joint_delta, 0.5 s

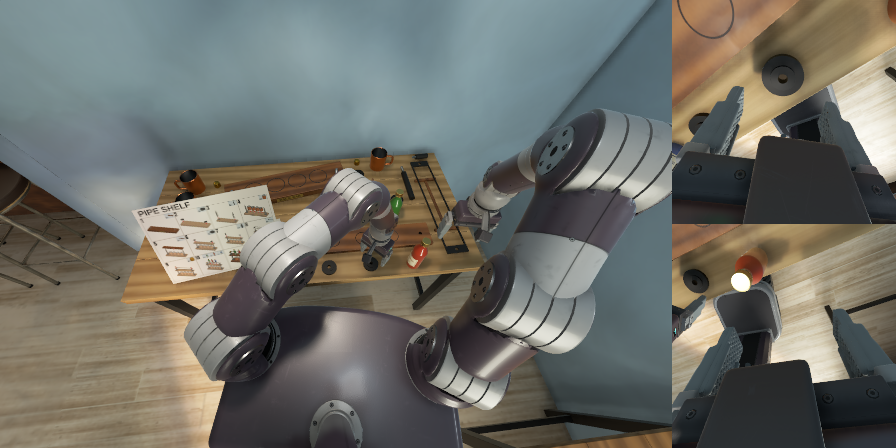R joints 20 21 11 112 0 35 -20, 398 -310 285, 0 0 -100, 0 -100 0, 94. L joints -39 55 22 77 0 26 3, 406 -93 90, 0 0 -100, -58 -81 0, 78. Torso joints 803. Base. Camera 12 5 886, 54 5 -84, 9 -100 0

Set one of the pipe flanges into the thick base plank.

L500593504435491466504500
